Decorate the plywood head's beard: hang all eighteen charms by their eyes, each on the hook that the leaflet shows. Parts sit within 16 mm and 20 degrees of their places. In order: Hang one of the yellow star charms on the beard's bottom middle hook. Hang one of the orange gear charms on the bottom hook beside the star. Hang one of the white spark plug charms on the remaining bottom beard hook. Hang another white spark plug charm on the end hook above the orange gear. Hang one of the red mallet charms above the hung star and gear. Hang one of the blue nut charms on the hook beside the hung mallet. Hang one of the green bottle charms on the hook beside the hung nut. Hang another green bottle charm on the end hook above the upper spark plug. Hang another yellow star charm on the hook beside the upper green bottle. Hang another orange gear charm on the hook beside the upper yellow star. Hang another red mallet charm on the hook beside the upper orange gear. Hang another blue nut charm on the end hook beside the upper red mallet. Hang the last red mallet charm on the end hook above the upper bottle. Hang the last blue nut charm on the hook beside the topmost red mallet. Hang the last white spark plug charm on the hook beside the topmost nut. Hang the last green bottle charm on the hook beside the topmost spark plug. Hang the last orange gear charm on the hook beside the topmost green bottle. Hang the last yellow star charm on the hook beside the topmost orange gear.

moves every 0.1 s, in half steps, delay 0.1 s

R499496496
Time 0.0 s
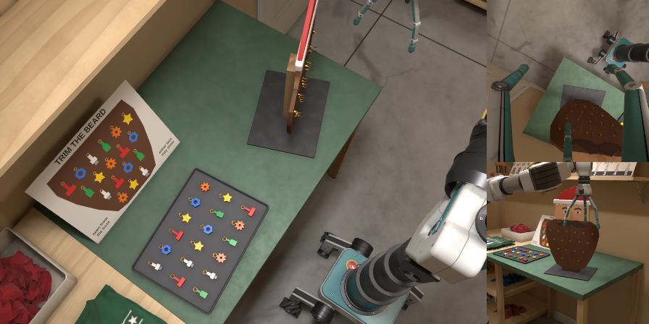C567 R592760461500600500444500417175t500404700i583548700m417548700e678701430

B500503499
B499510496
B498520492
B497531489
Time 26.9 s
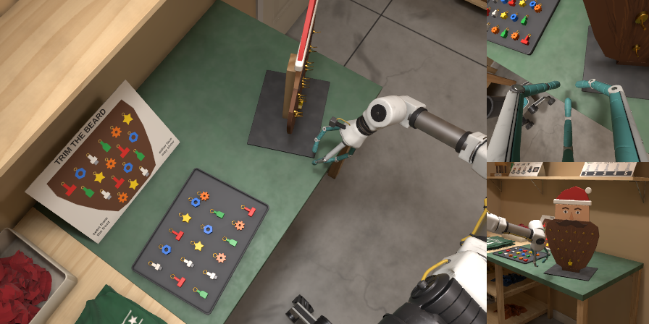C567 R543832383454588489551537578038t500475700i522513699m478513699e643743336

R426496386500492479500
R420496391501494480500
R414496400504496483500
R408496411506500483500
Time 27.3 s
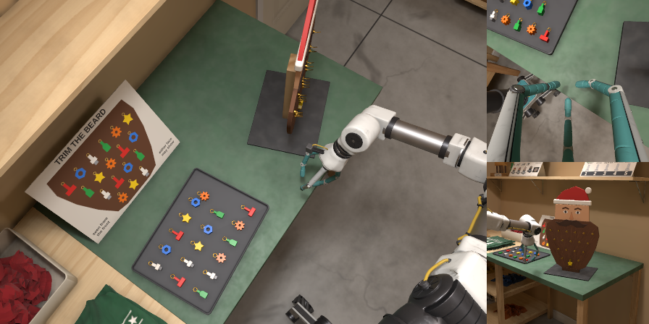C567 R531832364465593488552530580038t500475700i522513699m478513699e637749339

R403496423506506483500
R397498431505512482500
R391502440502518482500
R387506444502524479500
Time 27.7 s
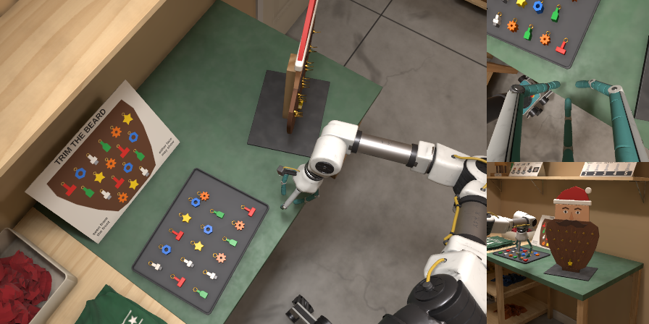C567 R517833353473596492557523579038t500475700i522513699m478513699e620762343

R382512448501530475500
R381516449501534472500
R388520454501536472500
R403522459504534475500
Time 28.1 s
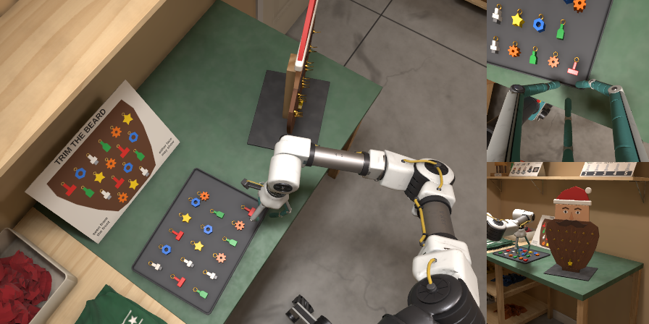C567 R497836345487599496573513567038t500475700i522513699m478513699e592772346

R428520468505528479500
R450516478505520485500
R472510487503514492500
R486506494
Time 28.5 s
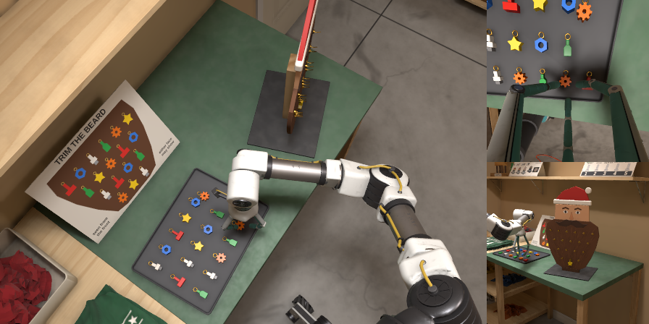C567 R486839340499600499584502555038t500475700i522513699m478513699e575775344

R494502497501504499500
hold
hold
hold
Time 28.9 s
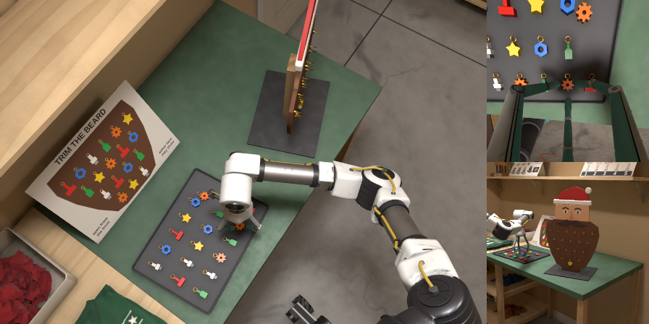C567 R485840340500600500585500552038t500475700i522513699m478513699e574775344

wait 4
R499504499
R497510500
R497520500
R499528499
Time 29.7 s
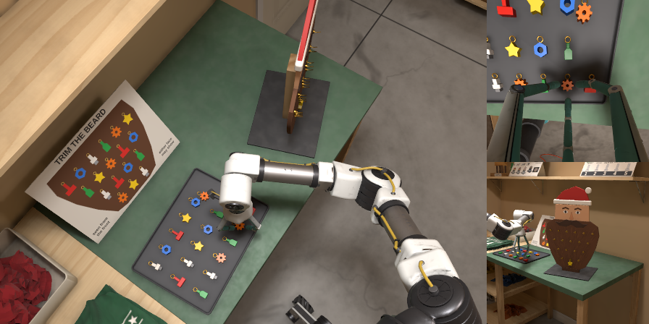C567 R484841341500600500585500552038t500475700i522513699m478513699e574776343

R500530497
R500526497t500503500i498499500m502498500
R499518496t500506500i496498500m504497500
R497512497i496498500
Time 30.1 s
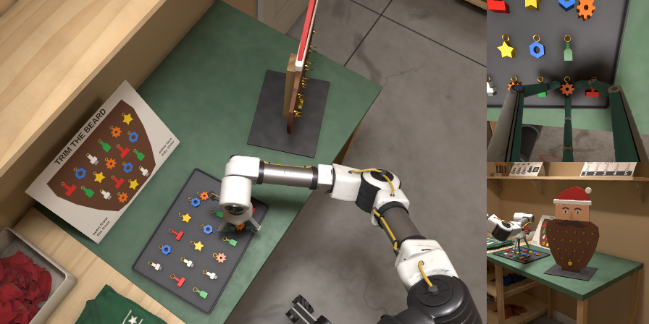C567 R484847341500600500585500553032t500478700i520512699m480511699e574777342

R500506497t500506500i496498500m504498500
Rt500506500i496498500m504498500
R501502499i496497500m504498500
Rt500501500i500499500m500500501
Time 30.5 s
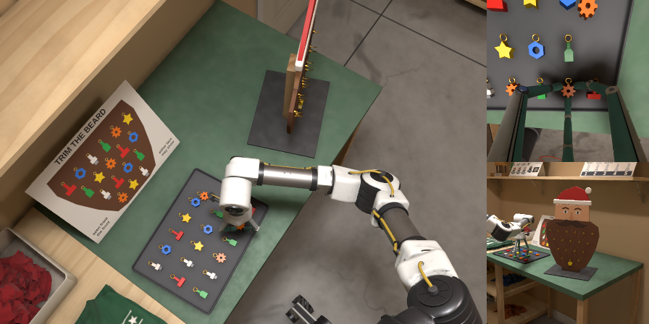C567 R484847341499600500585501553024t500483700i517510700m484510699e574777342

Rt500505498i495497498m505497498
Rt500509497i490494496m510494496
Rt500512496i486492495m514492495
Ri486492495
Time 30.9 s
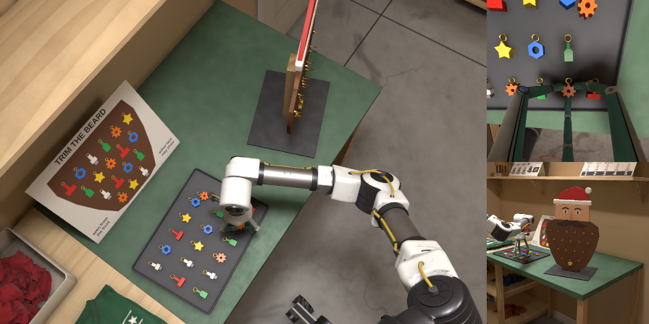C567 R484847341500600500585500553021t500485699i516509699m485509699e574777342

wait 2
R500496497t500510497
R500488497
R500478497
R502468496
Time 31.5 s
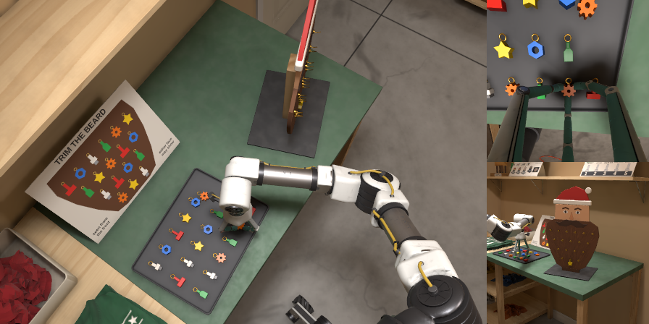C567 R484846341500600500585500553021t500485699i516509699m485509699e574777342

R507460493494500503500
R513458491490500507500e529496506
R528456486479498516500e561500501
R542454481472496526500e595504497
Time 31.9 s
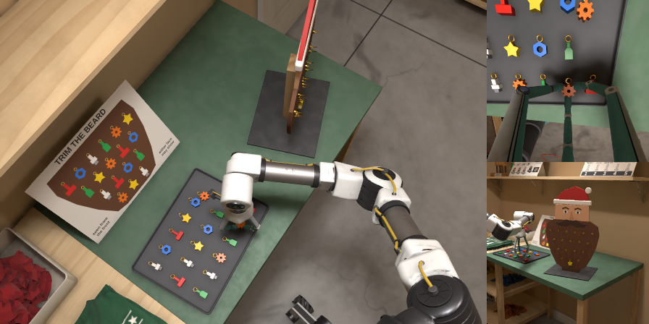C567 R486840339496600494585507553021t500485699i516509699m485509699e578776343

R562450482467494538500
R577448484467492547500
R588448493471492551500
R592450506476494551500
